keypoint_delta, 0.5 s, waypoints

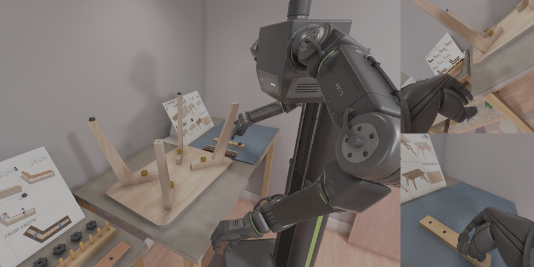R 196 537 1201, -40 90 17, 41 1 91, 9, tips 13 23 104, 13 52 105, 6 37 56, -8 35 50, -18 34 45. L 63 544 448, -20 98 3, 95 20 -23, 13, tips 13 -27 104, 17 -52 106, 3 -52 105, -11 -52 102, -23 -54 92. Base. Camera 605, 0 39 92, 100 1 0

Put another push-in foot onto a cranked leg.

R492489395474480447460489432t501511498i502489497m500501498r499501498l500500498 L500500500505501499496499501t500500500i500500500m500500501r500500500l500500500 B500500500
